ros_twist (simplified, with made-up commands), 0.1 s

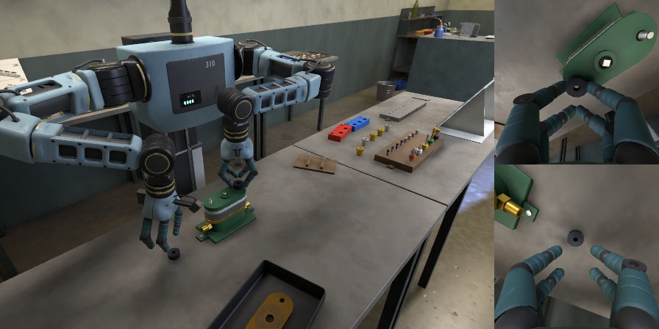R 315 -281 66, -9 -6 -99, 57 -82 0, 37, tips 19 -27 131, 19 27 131, -19 27 131, -19 -27 131. L 311 -38 116, -8 7 -99, -65 -76 0, 22, tips 18 19 131, 19 -19 131, -19 -6 126, -19 4 126. Base. Camera 834 -503 554, -63 60 -49, 70 72 -2

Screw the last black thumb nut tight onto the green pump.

right_twist: {linear: {x: 0.000, y: 0.000, z: 0.000}, angular: {x: 0.00, y: 0.00, z: 0.00}}
right_gripper: {position: 0.037}
right_thumb: {thumb_x: 0.000, thumb_y: 0.000, thumb_z: 0.000}
right_index: {index_x: 0.000, index_y: 0.000, index_z: 0.000}
right_middle: {middle_x: 0.000, middle_y: 0.000, middle_z: 0.000}
right_ring: {ring_x: 0.000, ring_y: 0.000, ring_z: 0.000}
left_twist: {linear: {x: 0.036, y: 0.015, z: 0.000}, angular: {x: 0.00, y: 0.01, z: -2.27}}
left_gripper: {position: 0.007}
left_thumb: {thumb_x: 0.000, thumb_y: 0.000, thumb_z: 0.000}
left_index: {index_x: 0.000, index_y: 0.000, index_z: 0.000}
left_middle: {middle_x: 0.000, middle_y: 0.000, middle_z: 0.000}
left_ring: {ring_x: 0.000, ring_y: 0.000, ring_z: 0.000}
cmd_vel: {linear: {x: 0.000, y: 0.000}, angular: {z: 0.00}}
